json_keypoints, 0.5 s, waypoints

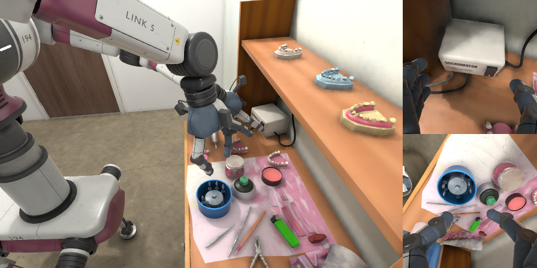R 678 -157 137, 18 -11 -98, 64 76 3, 48, tips 0 -34 145, 23 103 129, 0 32 147, -23 103 129. L 799 115 66, 69 27 -67, 36 -93 0, 117, tips 0 68 145, 23 -66 147, 0 -66 147, -23 -66 147. Camera 661 -511 485, -4 79 -61, 100 0 -6
{"right": {"points": [656.3, -143.7, 254.0, 656.5, -182.9, 135.6, 700.2, -131.1, 138.0], "thumb": [0.0, -33.5, 144.9], "index": [23.0, 102.6, 128.9], "middle": [0.0, 32.0, 147.0], "ring": [-23.0, 102.6, 128.9]}, "left": {"points": [716.3, 82.8, 146.6, 823.8, 51.0, 65.8, 774.6, 178.8, 66.2], "thumb": [0.0, 68.2, 145.2], "index": [23.0, -66.4, 146.9], "middle": [0.0, -66.4, 146.9], "ring": [-23.0, -66.4, 146.9]}}

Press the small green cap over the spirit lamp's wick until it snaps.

{"right": {"points": [656.5, -143.5, 253.6, 656.7, -182.6, 135.2, 700.2, -131.0, 137.5], "thumb": [0.0, -32.8, 145.2], "index": [23.0, 101.8, 129.4], "middle": [0.0, 31.9, 147.1], "ring": [-23.0, 101.8, 129.4]}, "left": {"points": [720.7, 83.8, 143.5, 828.8, 52.1, 63.4, 779.6, 180.1, 63.7], "thumb": [0.0, 68.6, 145.1], "index": [23.0, -66.4, 147.0], "middle": [0.0, -66.4, 147.0], "ring": [-23.0, -66.4, 147.0]}}
